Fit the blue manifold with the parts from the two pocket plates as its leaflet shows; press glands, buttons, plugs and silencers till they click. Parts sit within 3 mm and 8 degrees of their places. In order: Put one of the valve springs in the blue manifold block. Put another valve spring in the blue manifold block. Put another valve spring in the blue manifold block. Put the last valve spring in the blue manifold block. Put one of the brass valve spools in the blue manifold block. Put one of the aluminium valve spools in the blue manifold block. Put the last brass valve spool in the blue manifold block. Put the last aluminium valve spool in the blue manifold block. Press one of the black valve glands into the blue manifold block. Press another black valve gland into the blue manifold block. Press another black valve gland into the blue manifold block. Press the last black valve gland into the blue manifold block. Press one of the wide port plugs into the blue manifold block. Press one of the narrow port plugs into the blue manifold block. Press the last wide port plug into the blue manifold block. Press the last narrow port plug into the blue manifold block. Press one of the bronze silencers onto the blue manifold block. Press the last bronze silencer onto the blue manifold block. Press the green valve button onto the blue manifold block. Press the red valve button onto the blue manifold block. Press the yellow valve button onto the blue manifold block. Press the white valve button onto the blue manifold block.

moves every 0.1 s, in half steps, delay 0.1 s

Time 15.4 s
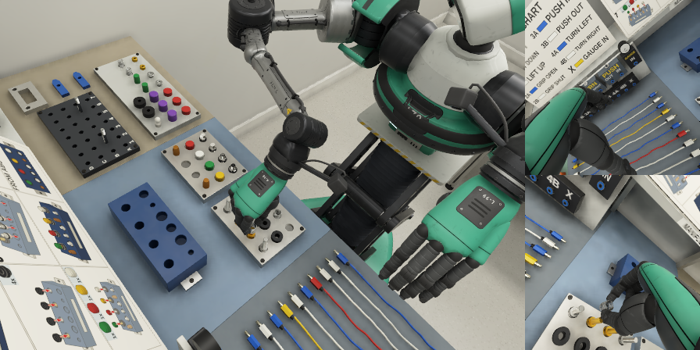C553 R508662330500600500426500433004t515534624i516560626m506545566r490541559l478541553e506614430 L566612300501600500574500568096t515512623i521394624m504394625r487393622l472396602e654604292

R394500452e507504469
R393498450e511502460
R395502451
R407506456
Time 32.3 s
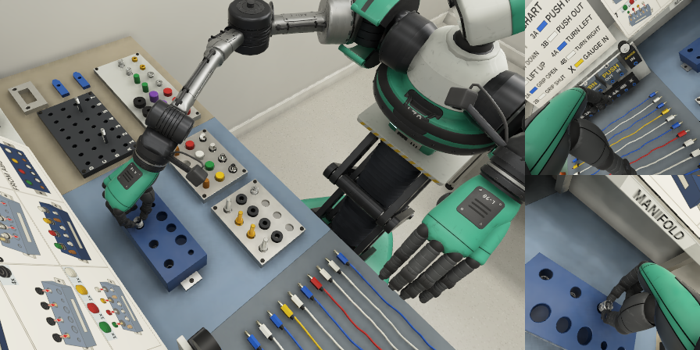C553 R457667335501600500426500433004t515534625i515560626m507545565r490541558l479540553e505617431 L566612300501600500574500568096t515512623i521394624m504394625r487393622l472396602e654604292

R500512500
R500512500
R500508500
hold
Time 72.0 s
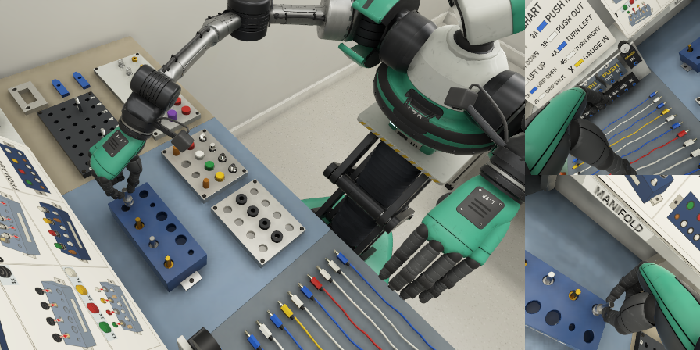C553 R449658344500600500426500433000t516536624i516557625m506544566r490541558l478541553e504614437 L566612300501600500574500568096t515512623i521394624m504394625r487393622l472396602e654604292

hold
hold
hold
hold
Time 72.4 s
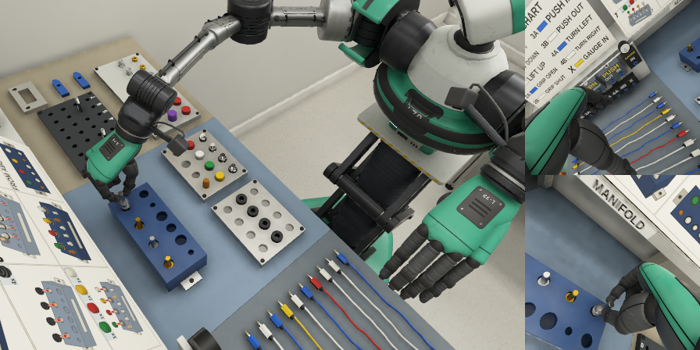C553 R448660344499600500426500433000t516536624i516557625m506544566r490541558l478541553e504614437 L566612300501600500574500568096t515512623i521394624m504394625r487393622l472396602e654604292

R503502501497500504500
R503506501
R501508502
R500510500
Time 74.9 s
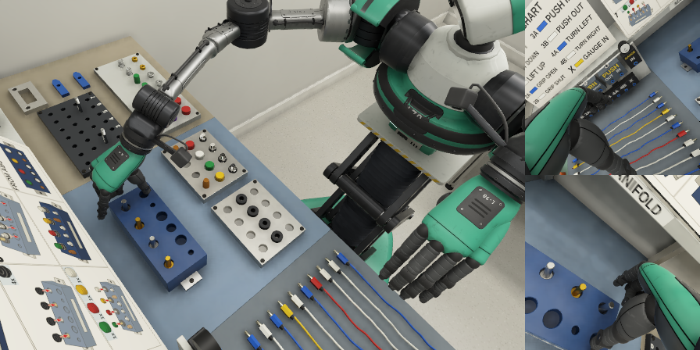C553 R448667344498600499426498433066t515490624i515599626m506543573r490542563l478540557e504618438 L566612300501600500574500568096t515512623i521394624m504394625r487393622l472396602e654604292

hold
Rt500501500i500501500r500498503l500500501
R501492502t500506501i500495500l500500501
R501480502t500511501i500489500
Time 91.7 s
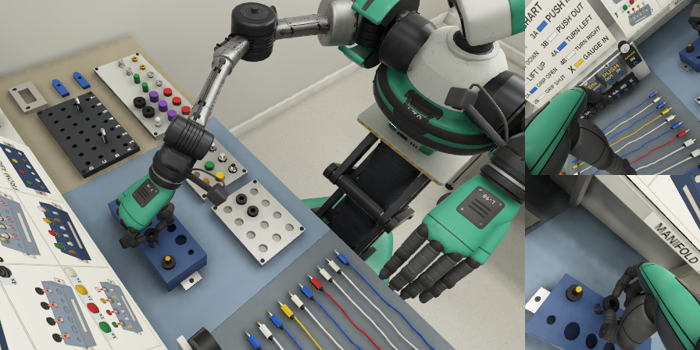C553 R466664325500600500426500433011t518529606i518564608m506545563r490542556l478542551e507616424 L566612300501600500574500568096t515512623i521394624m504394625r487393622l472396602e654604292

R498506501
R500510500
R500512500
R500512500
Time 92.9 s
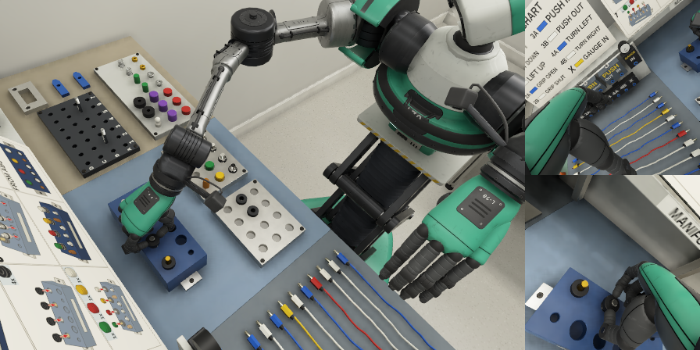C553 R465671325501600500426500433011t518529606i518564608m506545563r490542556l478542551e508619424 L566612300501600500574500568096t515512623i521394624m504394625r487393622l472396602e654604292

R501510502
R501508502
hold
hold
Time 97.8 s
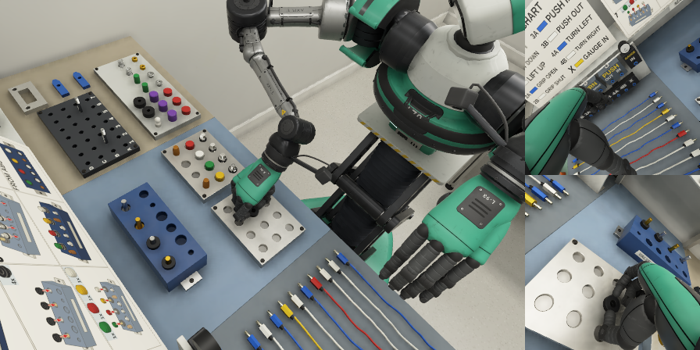C553 R515682351500600500426500433012t517527606i518564608m506544574r490540566l479539559e504622448 L566612300501600500574500568096t515512623i521394624m504394625r487393622l472396602e654604292

Rt500504498i501496497m500500497r500500497l500500497
Rt500505498m500500497
Rt500506498i501494498m500500497r500500497l501500497
Rm500500497r500500497l501501498
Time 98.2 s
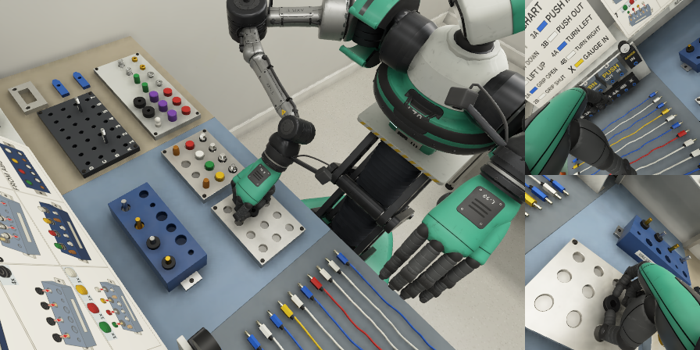C553 R515682351500600500426500433011t517528606i518565607m506544571r491540563l479539556e504622448 L566612300501600500574500568096t515512623i521394624m504394625r487393622l472396602e654604292

Rm500500497l501501498
Rm500500497r499500497l500500498
hold
R500494500m500500497r500500497l500500498
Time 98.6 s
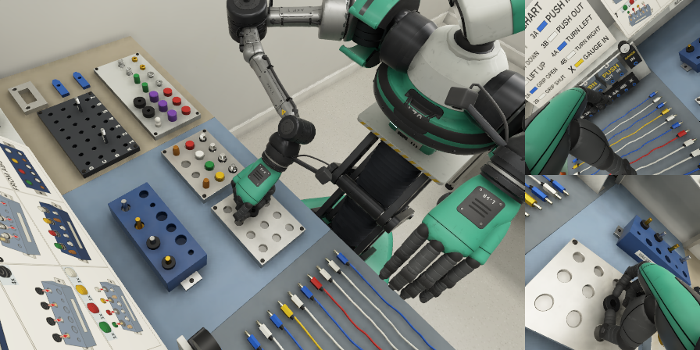C553 R515682351500600500426500433011t517529606i518565608m507544567r490540560l479540554e504622448 L566612300501600500574500568096t515512623i521394624m504394625r487393622l472396602e654604292

R500484500
R500466500m500500497r500501498l500501498
R496450500
R479428495e497466504
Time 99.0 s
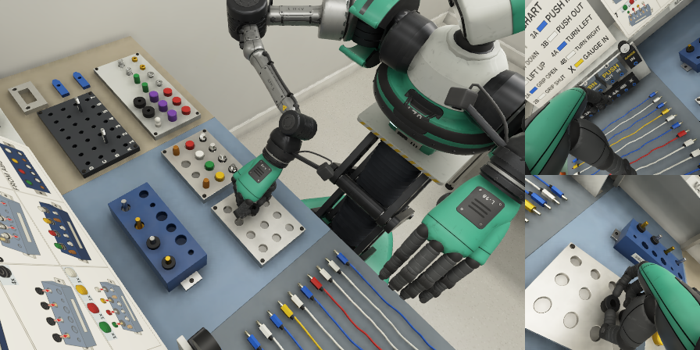C553 R514675351500600500426500433011t517529606i518565608m507544564r490541557l479541552e504620449 L566612300501600500574500568096t515512623i521394624m504394625r487393622l472396602e654604292

R460418489i501493497m500501499r500501499l500501499e497462504
R433430481e498470501
R412454474e499482494
R397476470r499502499
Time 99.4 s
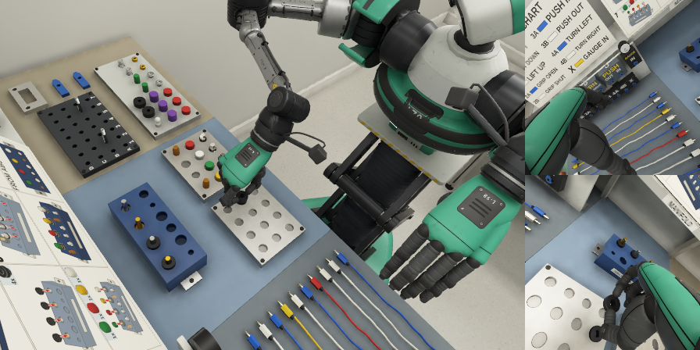C553 R502662347500600500426500433011t517529606i518565608m507545563r490541556l478542551e504614449 L566612300501600500574500568096t515512623i521394624m504394625r487393622l472396602e654604292

R393490468
R394500470
R394500470
R391500469e502498461
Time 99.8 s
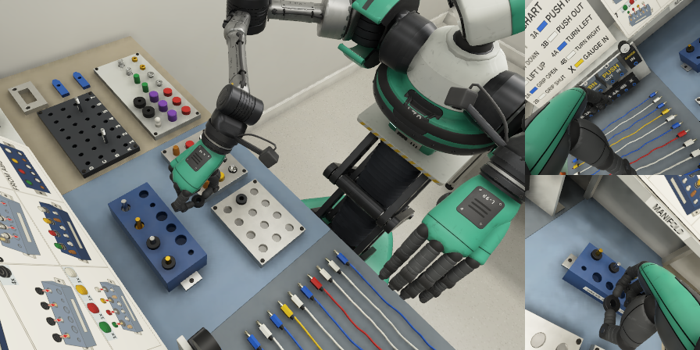C553 R480661341500600501426501433011t517529606i518565608m507545563r490543556l478542551e504614443 L566612300501600500574500568096t515512623i521394624m504394625r487393622l472396602e654604292

R393500468
R404504471
R420508476
R450514486
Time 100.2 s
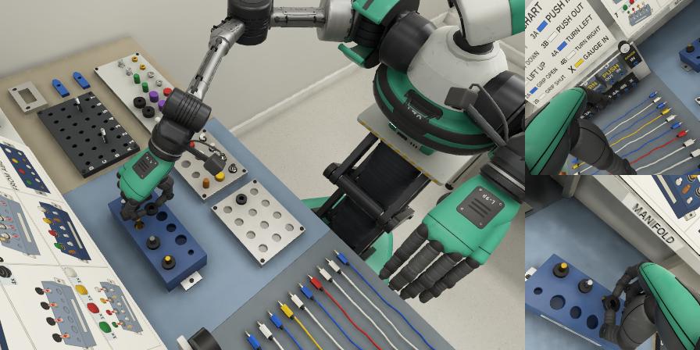C553 R460661336500600500426501433011t517529606i518565608m507545563r490543556l478542551e505615433 L566612300501600500574500568096t515512623i521394624m504394625r487393622l472396602e654604292

R477518494
R495516498
hold
R500500500
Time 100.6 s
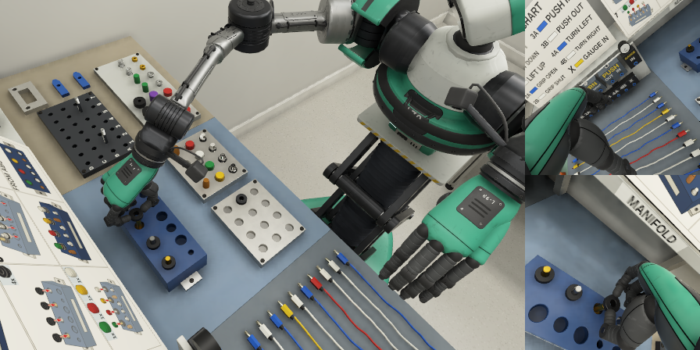C553 R457664335500600500426500433011t517529606i518565608m507545563r490543556l478542551e505616431 L566612300501600500574500568096t515512623i521394624m504394625r487393622l472396602e654604292

hold
hold
R502500499501500497500
R502502499502500495500
R502506499
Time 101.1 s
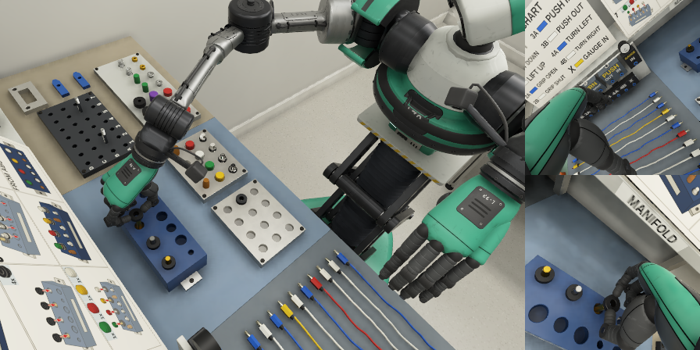C553 R457664335501600501426502433011t517529606i518565608m507545563r490543556l478542551e506616430 L566612300501600500574500568096t515512623i521394624m504394625r487393622l472396602e654604292

R500510500
R500512500
R500512500
R500512500
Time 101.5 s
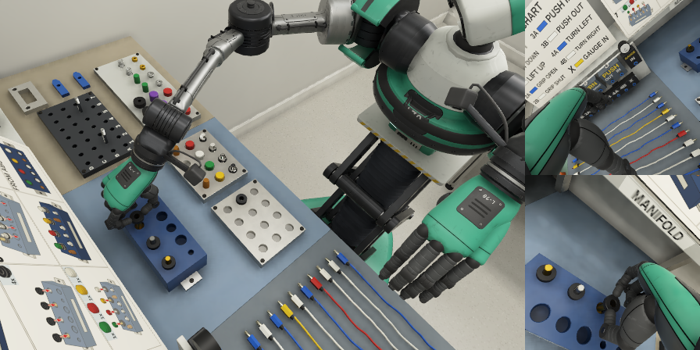C553 R457666335502600501426502433011t517529606i518565608m507545563r490543556l478542551e506617430 L566612300501600500574500568096t515512623i521394624m504394625r487393622l472396602e654604292

R500512500
R500510500
R500510500
R501510502
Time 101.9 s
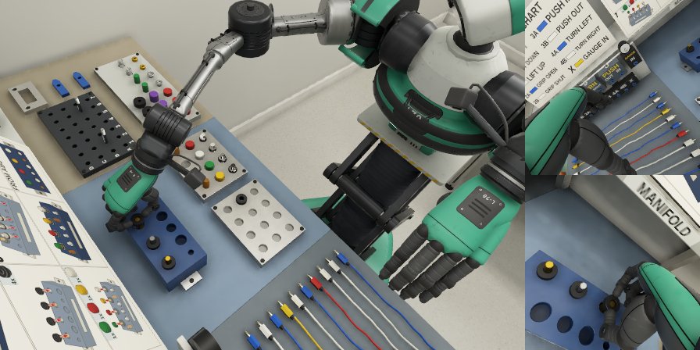C553 R457669335502600501426502433011t517529606i518565608m507545563r490543556l478542551e506618430 L566612300501600500574500568096t515512623i521394624m504394625r487393622l472396602e654604292

R501512502
R500512500
R500512500
R500512500
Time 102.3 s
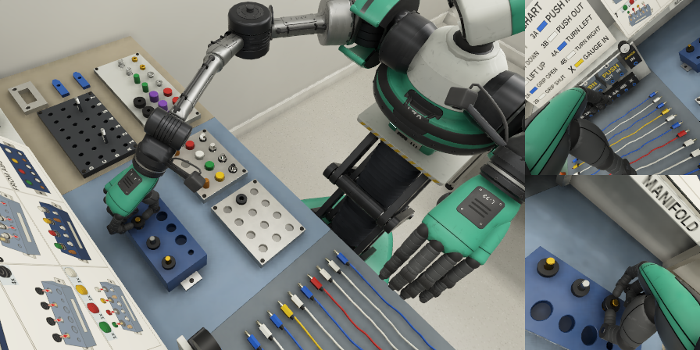C553 R457672335502600501426502433011t517529606i518565608m507545563r490543556l478542551e506619430 L566612300501600500574500568096t515512623i521394624m504394625r487393622l472396602e654604292

R500510500
R500506500
hold
hold
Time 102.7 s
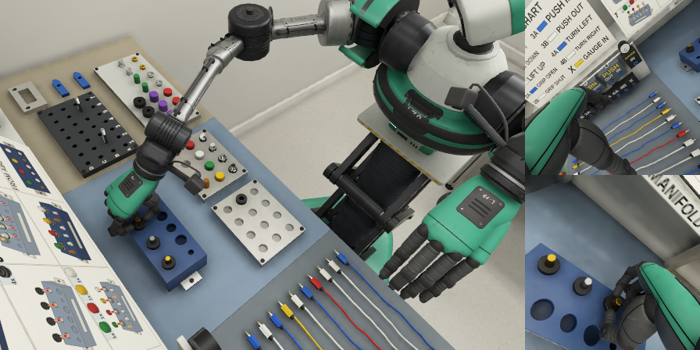C553 R457673335502600501426502433011t517529606i518565608m507545563r490543556l478542551e506620430 L566612300501600500574500568096t515512623i521394624m504394625r487393622l472396602e654604292

R500502500t500510495i502487494m500500501r500500501l500500501
R500506500t501518491i504481489
R500512500t502522489i505478487
R500518500t502523488i505477486e502500499
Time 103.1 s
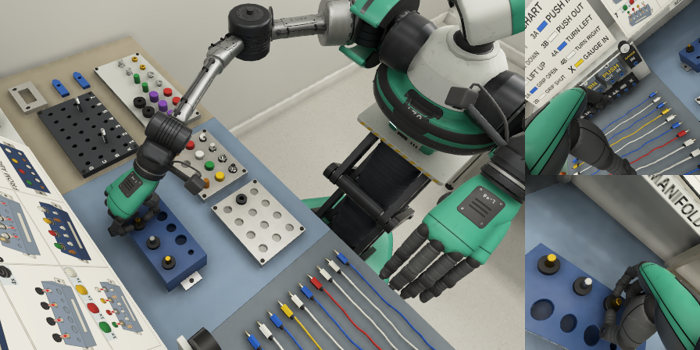C553 R457673335502600500426502433011t517529606i518565608m507545564r490543557l478542551e506620430 L566612300501600500574500568096t515512623i521394624m504394625r487393622l472396602e654604292

R500526500m500500499r500500499
R500534500
Rt503523489l501500499
hold
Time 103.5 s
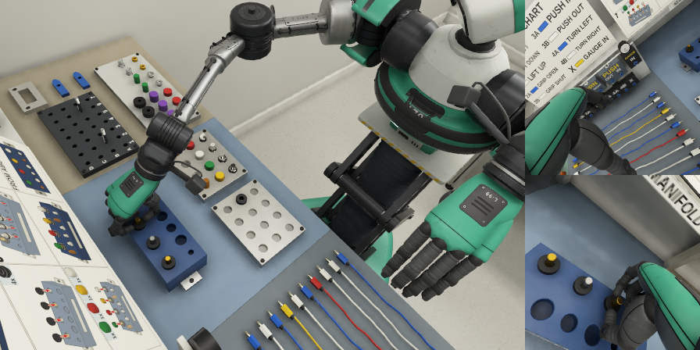C553 R457674335501600499426500433011t517529605i518565607m507545563r490543556l478542551e506620430 L567611300500600500574500567096t515512623i521394624m504394625r487393622l472396602e654604292

R500532500
hold
R500530500t502517493i503482491
R500524500t501506498i501493498
R500518500t500499500i500500501
R500510500i500501500
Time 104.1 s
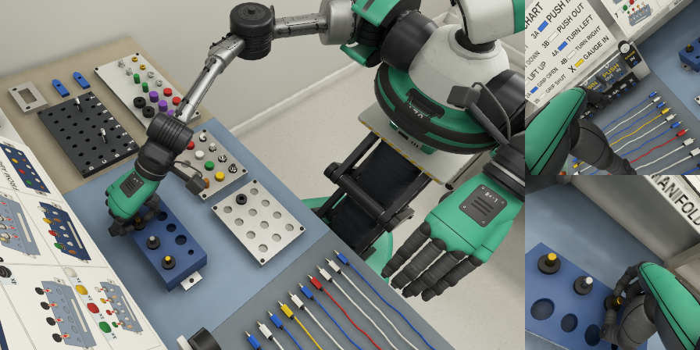C553 R457674335501600500426501433011t517529605i518565607m507545563r490543556l478542551e506620430 L567612300500600500574500568096t515512623i521394624m504394625r487393622l472396602e654604292

R500502500t500497500i500502500
R500496500t499497500i499503500
R500490500t499496501i499505501
R500476500m500500501r500500501l500500501
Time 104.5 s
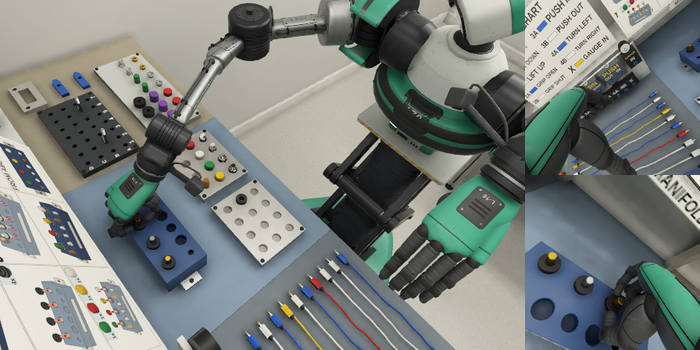C553 R457674335502600501426502433016t516526605i517567607m507545563r490543556l478542551e506619430 L566612300501600500574500568096t515512623i521394624m504394625r487393622l472396602e654604292

R503464501t500499501m500499505r500498504l501497503
R513458507m500499506r500499503l501498505
R527464513t501500500m500500506r500498506l500499503
R554476526m500500506r500499505l500500502
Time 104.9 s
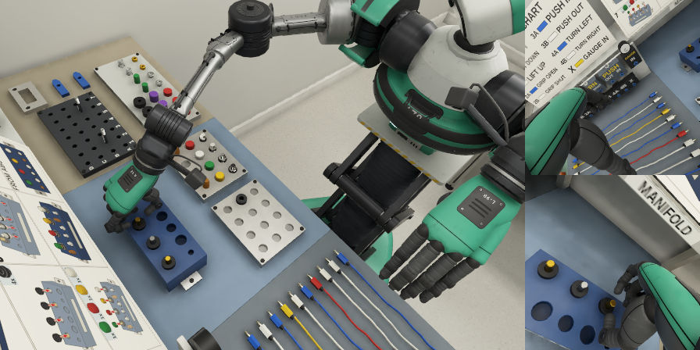C553 R458667335502600501426502433019t516524606i517570607m507544568r490541559l479539554e505617433 L566612300501600500574500568096t515512623i521394624m504394625r487393622l472396602e654604292

R578490538m500499505r500500504l500500503e490488564
R594498546501500502500r500500502e493490569
R599500548501500502500m500500502r500500502l500500503e497494567
R602500548e499498559
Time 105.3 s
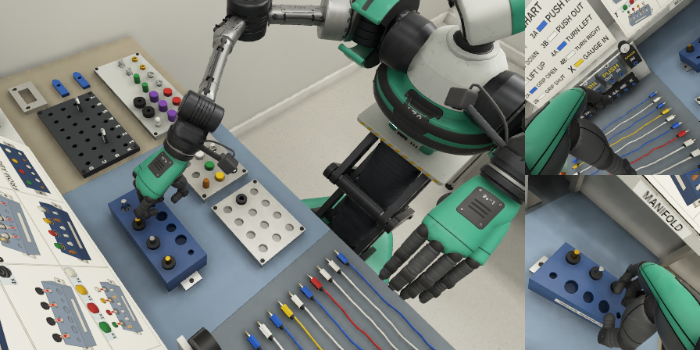C553 R474664343500600500426500433018t517524606i517570607m507543573r490541564l478539557e504615446 L566612300501600500574500568096t515512623i521394624m504394625r487393622l472396602e654604292

R602504548500498500500e502500551
R601508547r500500501l501500501e503500546
R599516548
R587538542502500499500
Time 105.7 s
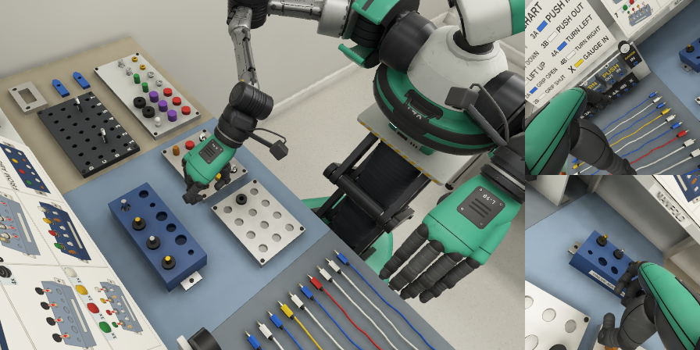C553 R495665352499600499426499433019t517524606i517570607m507544574r490540566l479539559e504615456 L566612300501600500574500568096t515512623i521394624m504394625r487393622l472396602e654604292

R571558533
R544566520
R521560510
R506544503
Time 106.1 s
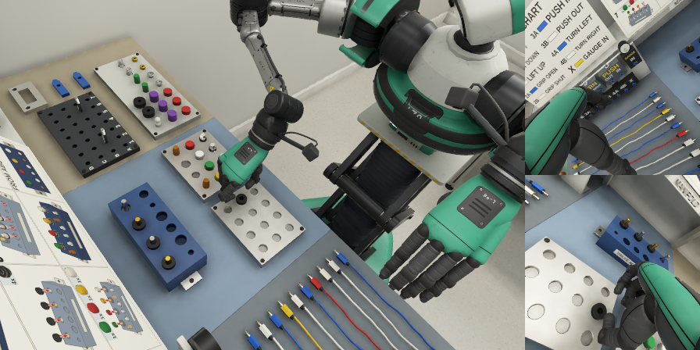C553 R507676358499600500426499433019t517524606i517570607m507544574r490540566l479539559e505620458 L566612300501600500574500568096t515512623i521394624m504394625r487393622l472396602e654604292

R503528501
R500512500
hold
hold
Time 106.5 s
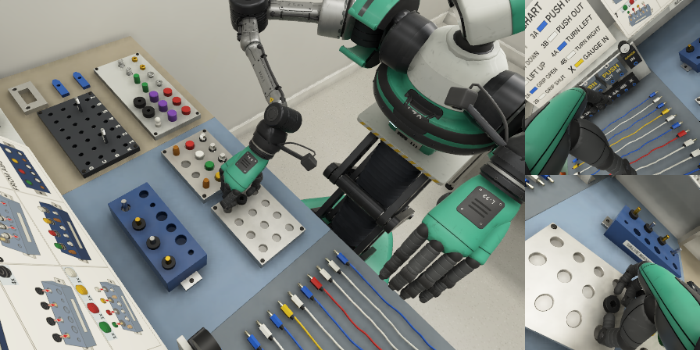C553 R508682358500600500426500433019t517524606i517570607m507544574r490540566l479539559e505622458 L566612300501600500574500568096t515512623i521394624m504394625r487393622l472396602e654604292

Rt500503500i500497500
Rt501505500i501495500
hold
Rt500503500i500495500
Ri500495500
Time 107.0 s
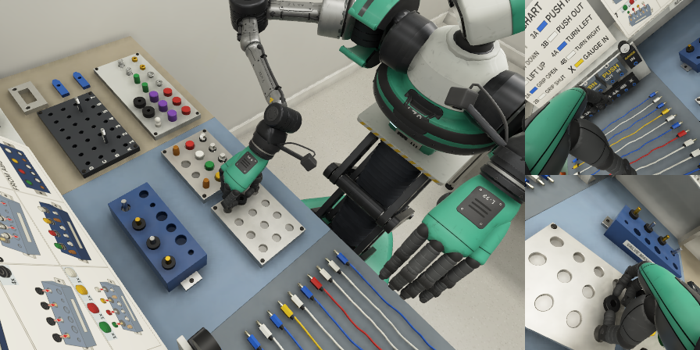C553 R508682358500600500426500433012t518528606i518566608m507544574r490540566l479539559e505622458 L566612300501600500574500568096t515512623i521394624m504394625r487393622l472396602e654604292

R501500502t499498499i500499499
Rt500501498i501498498m500500498r500500498l500500498
Rt501505498i501496497m500500497r500500497
R500500500t501505499m500500497l501500497
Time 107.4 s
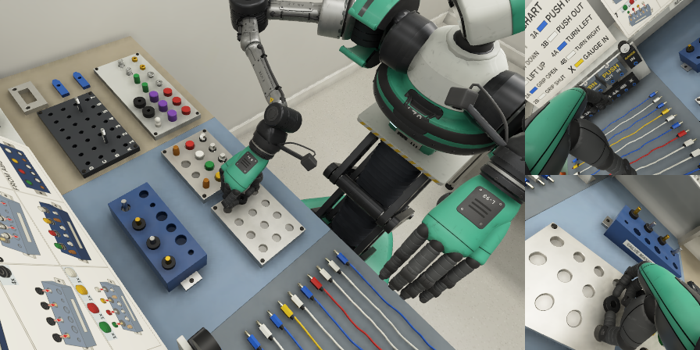C553 R508682359500600500426500433012t517528605i518564607m507544573r490540565l479539558e505622458 L566612300501600500574500568096t515512623i521394624m504394625r487393622l472396602e654604292

Rt501505499i501494499m500500497r500500497
Rm500500497r500500497l501501498
Rm500500497r500500497l500500498
Rm500500497r500500497l500500498
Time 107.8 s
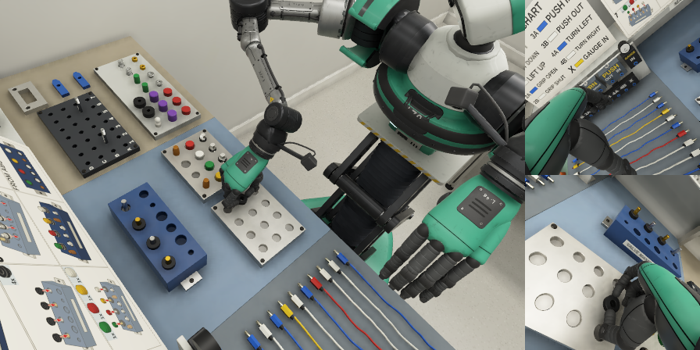C553 R508681359500600500426500433011t518529606i518564608m507544569r490540561l479540555e505622458 L566612300501600500574500568096t515512623i521394624m504394625r487393622l472396602e654604292

R500500500
R500494500i500494497m500500497r500501497l500501498
R500486500
R499466498m500500497r500501498l500501498e498482501
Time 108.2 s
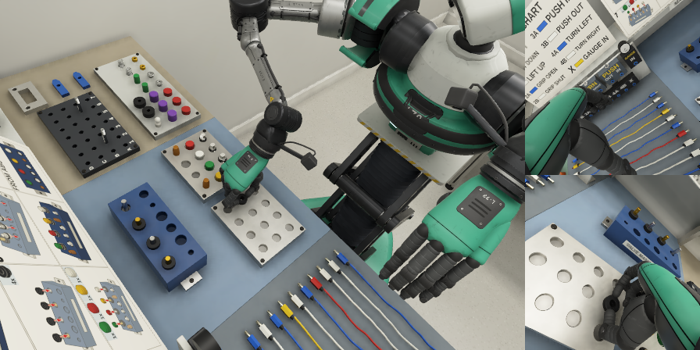C553 R508680358500600500426500432011t518528607i518564608m507544565r490541558l479540553e505621458 L566612300501600500574500568096t515512623i521394624m504394625r487393622l472396602e654604292

R495448498e498474501
R479426495i501494497m500501498r499501499l500501499e498470501
R460418492e498470505
R431430484e499476494
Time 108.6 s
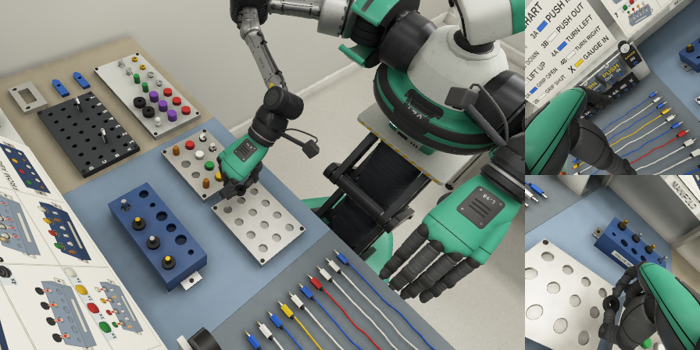C553 R504667357499600500426499433011t518528607i518564608m507545563r490542557l478542551e505615459 L566612300501600500574500568096t515512623i521394624m504394625r487393622l472396602e654604292

R407454476r500501499e498484488
R394478474e497494481
R390492474e497498477
R389498472e497500468
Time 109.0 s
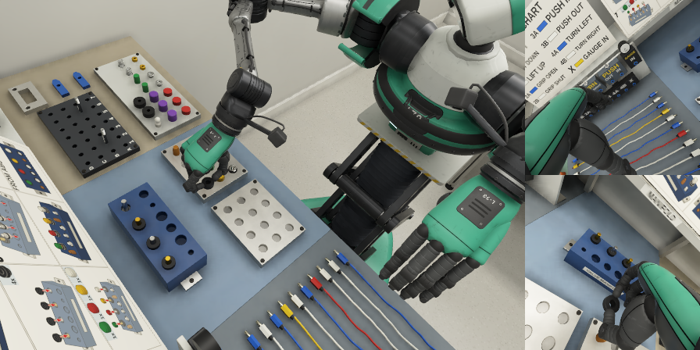C553 R483660353500600500426500433011t518528607i518564608m507545563r490542556l478542551e504613455 L566612300501600500574500568096t515512623i521394624m504394625r487393622l472396602e654604292

R389500472
R390502471
R391502473
R401504475
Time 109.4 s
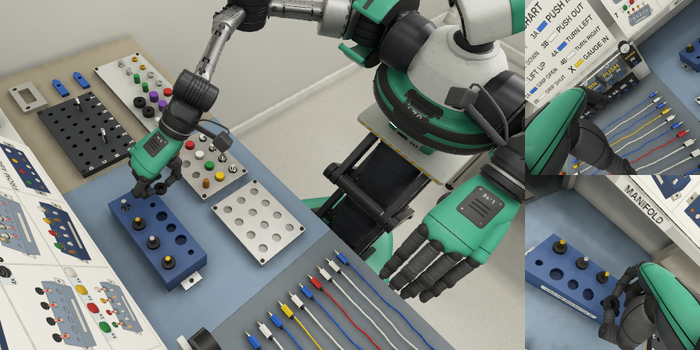C553 R460660347500600501426501433011t518528607i518564608m507545563r490543556l478542551e504614445 L566612300501600500574500568096t515512623i521394624m504394625r487393622l472396602e654604292

R417508480
R448514487
R475518495
R492514497
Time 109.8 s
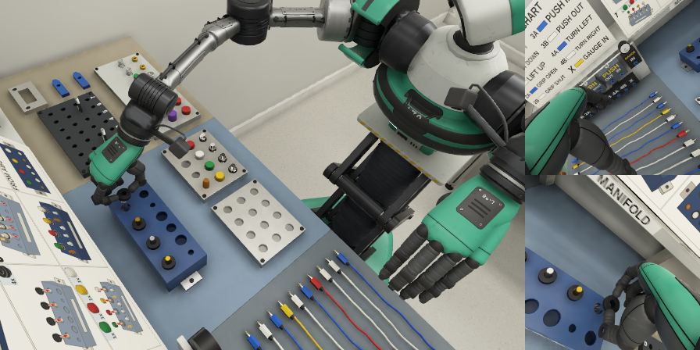C553 R448663344500600500426500433011t518528607i518564608m507545563r490543556l478542551e504616437 L566612300501600500574500568096t515512623i521394624m504394625r487393622l472396602e654604292

R498506501
Rt499505497
hold
hold
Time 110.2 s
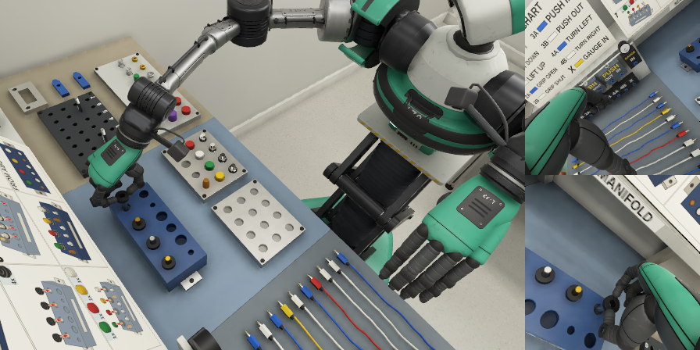C553 R448664344499600500426500433011t518529606i518564608m507545563r490543556l478542551e504616437 L566612300501600500574500568096t515512623i521394624m504394625r487393622l472396602e654604292

R500502500500500496500
R498504501502500490500
R500506500
R500508500
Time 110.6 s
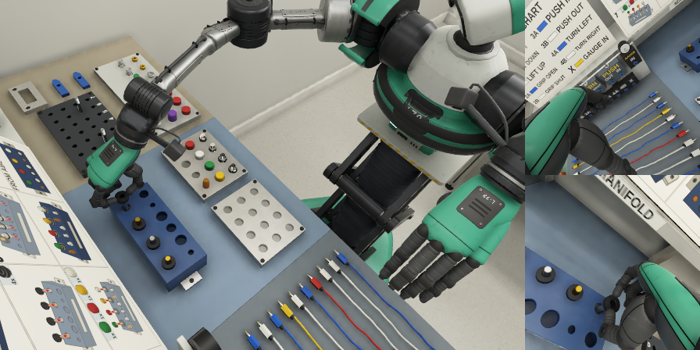C553 R448665344504600501426503433011t518529606i518565608m507545563r490543556l478542551e505617435 L566612300501600500574500568096t515512623i521394624m504394625r487393622l472396602e654604292

R500510500
R500512500
R500512500
R500510500e500496500
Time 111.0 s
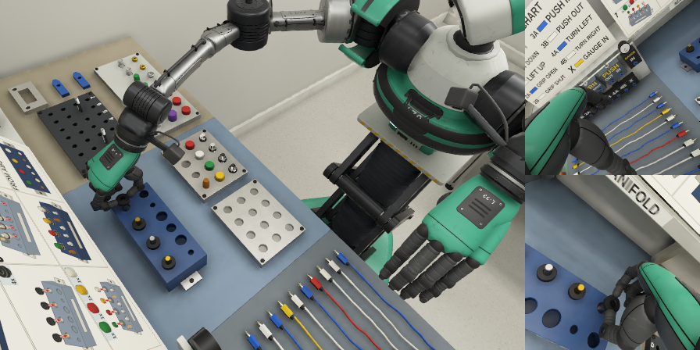C553 R448667344504600501426503433011t518529606i518565608m507545563r490543556l478542551e505618435 L566612300501600500574500568096t515512623i521394624m504394625r487393622l472396602e654604292

R500510500
R500510500
R501512502
R501512502
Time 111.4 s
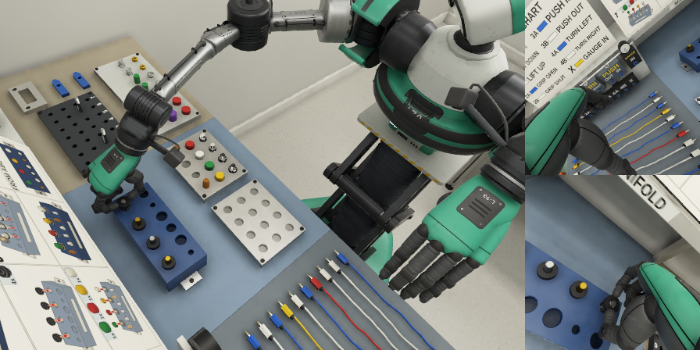C553 R448670344504600501426503433011t518529606i518565608m507545563r490543556l478542551e505618435 L566612300501600500574500568096t515512623i521394624m504394625r487393622l472396602e654604292

R500512500
R500512500
R500510500
R500510500
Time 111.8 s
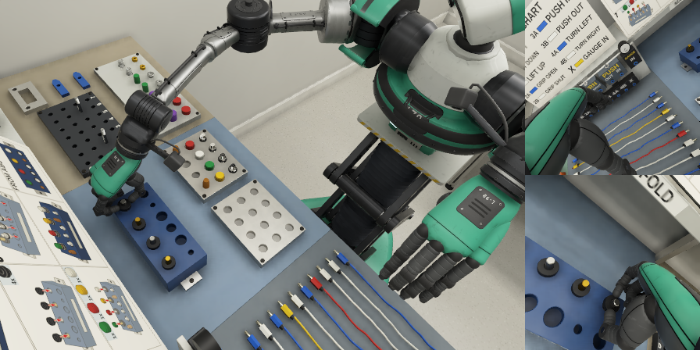C553 R448672344504600501426503433011t518529606i518565608m507545563r490543556l478542551e505618435 L566612300501600500574500568096t515512623i521394624m504394625r487393622l472396602e654604292

hold
R500508500
hold
hold
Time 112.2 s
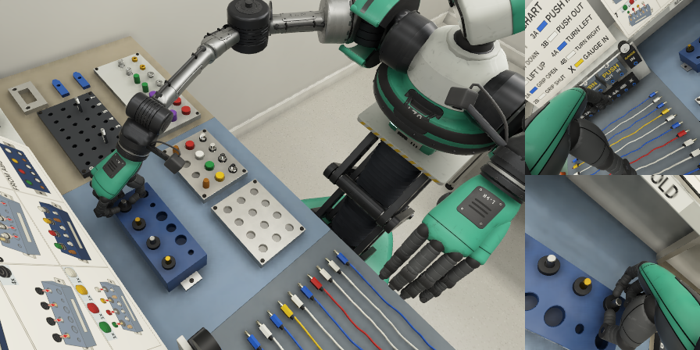C553 R448673344504600501426503433011t518529606i518565608m507545563r490543556l478542551e505619435 L566612300501600500574500568096t515512623i521394624m504394625r487393622l472396602e654604292

R500502500t499507497i502491496
R500506500t500514494i503484492m500500502r500500501l500500501
R500512500t502521489i505478487m500500501
R500518500t502522489l501500500
R500526500t502523488i505477486m500500499r500501499l500500499
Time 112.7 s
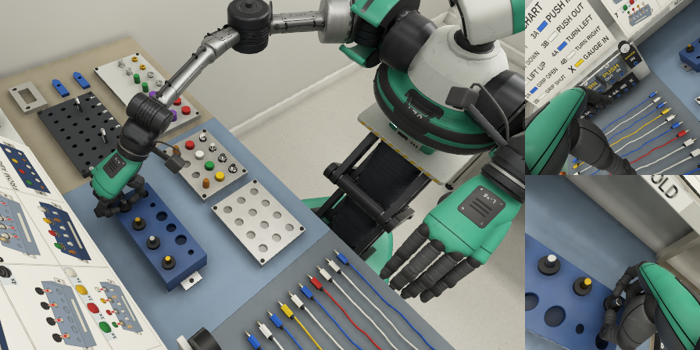C553 R448673344503600500426503433011t517529606i518565607m507545564r490542557l478542552e505619435 L566612300500600500574500568096t515512623i521394624m504394625r487393622l472396602e654604292

R500534500
R500534500t503523489i505477487
hold
hold
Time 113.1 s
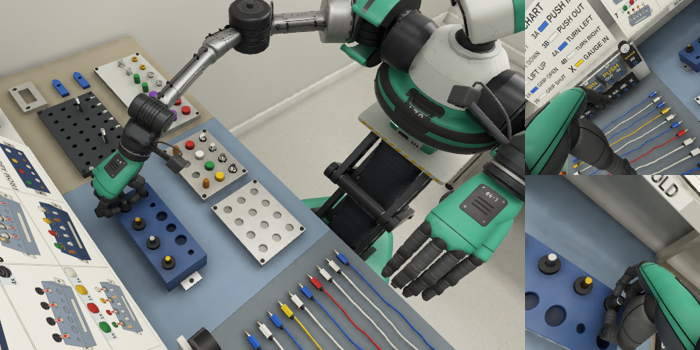C553 R448673344503600500426502433011t517529605i518565607m507545563r490543556l478542551e505620435 L567611300500600500574500567096t515512623i521394624m504394625r487393622l472396602e654604292

R500526500t502518492i504482491
R500518500t500506498i501493498
R501510497t499499500i498500500
R501502497t500498501i494502500
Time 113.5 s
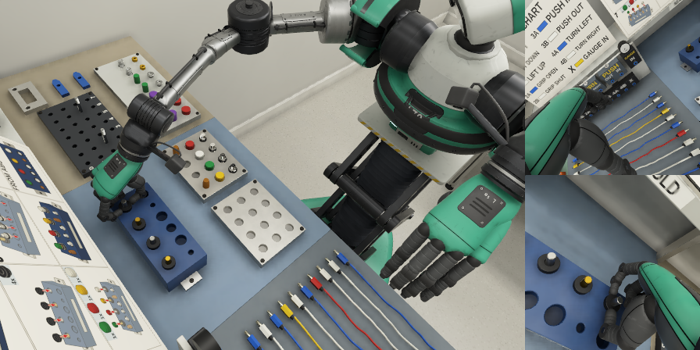C553 R448674344503600501426503433011t516529605i520565608m507545563r490543556l478542551e505620435 L566612300501600500574500568096t515512623i521394624m504394625r487393622l472396602e654604292

R497498499t501497500i498502500
R498492501t501497500i499503500
R500480500t500494501i499506500m500500502r500499501l500499501
R500472500i499505500m500499505r500500503l500500503
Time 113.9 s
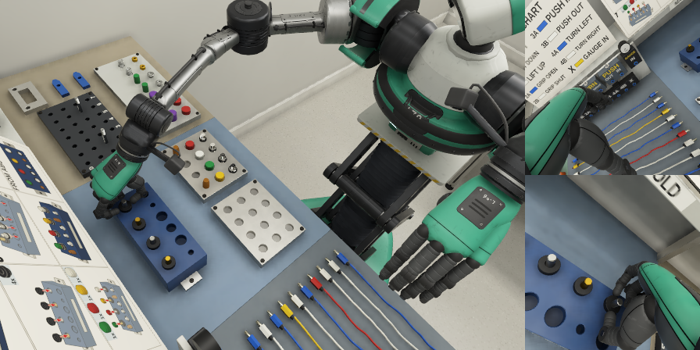C553 R448672344504600501426503433017t517524605i518568607m507545563r490543556l478541551e505619435 L566612300501600500574500568096t515512623i521394624m504394625r487393622l472396602e654604292

R502470499t500497501m500500506r500499504l500499504
R500474500m500500506r500499503l502497504
R500484500m500500505r500497504l501498505
Rm500499505r500498504
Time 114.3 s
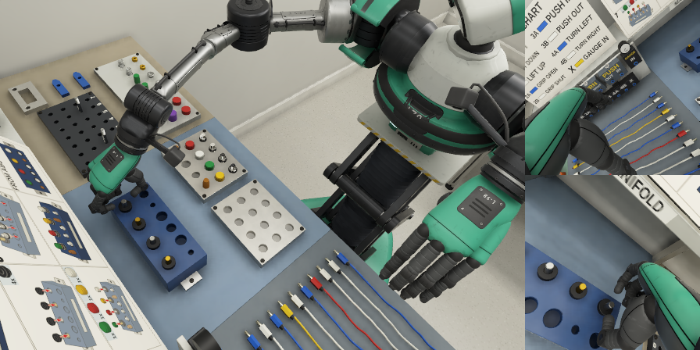C553 R448667344504600501426503433022t517521606i517572607m507544571r490541561l479539556e505617435 L566612300501600500574500568096t515512623i521394624m504394625r487393622l472396602e654604292

Rr500498503
Rr500500502l500500502
Rr500500502
Rt500498504i499504506l501500501
Rt501490513i498514515
